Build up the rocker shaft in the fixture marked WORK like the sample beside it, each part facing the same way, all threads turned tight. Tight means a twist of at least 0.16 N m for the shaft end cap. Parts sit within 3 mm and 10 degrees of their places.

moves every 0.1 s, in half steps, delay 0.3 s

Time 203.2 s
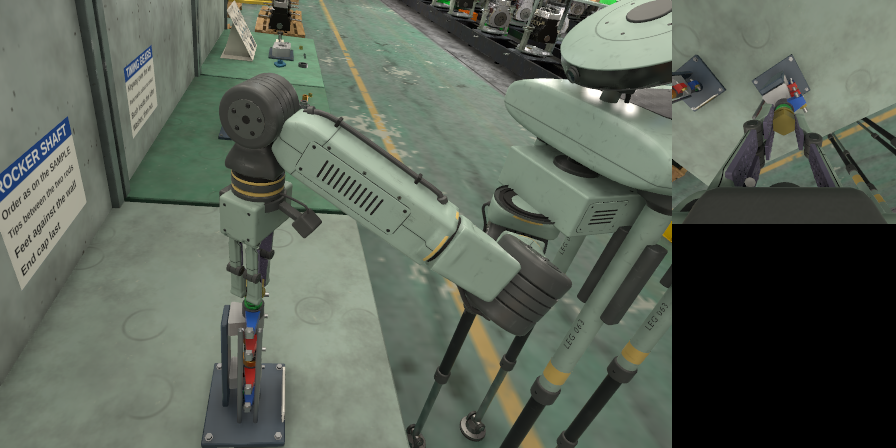C533 R485603365500600500559500581025e565581350

R498502500500606500500e502498500
R498502500500606500500e504492502
R498502500500600500500
R498502500500588500500e500500500
R498502500500572498500e508488504
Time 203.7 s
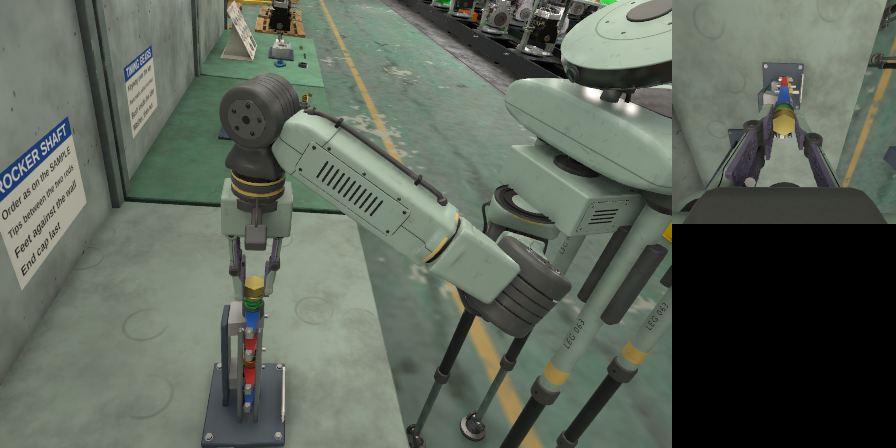C533 R485603365500600500600500494025e565580350

R498502500500556498500
R498502500500546500500e498502500
R500502500500538500500
R500502500500530500500
R498502500500518500500
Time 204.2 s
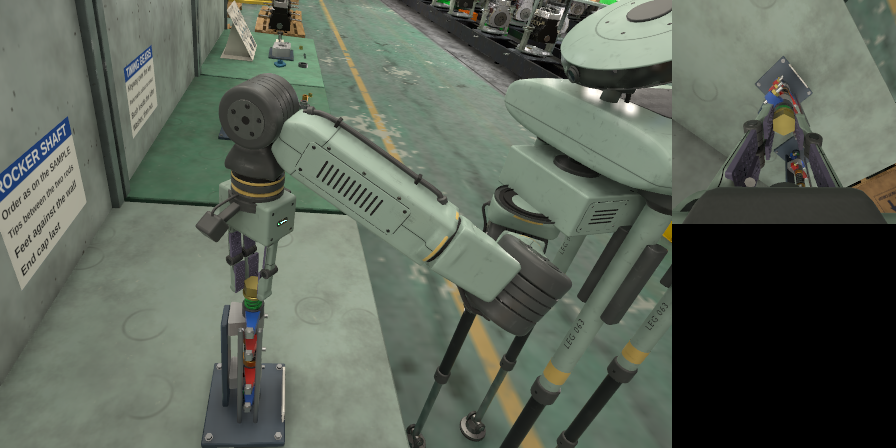C533 R485603365500600500576500435025e565580350

R498502500500510500500
R498502500500506500500
R500502500500506500500
R500502500500506500500
R500502500500506500500
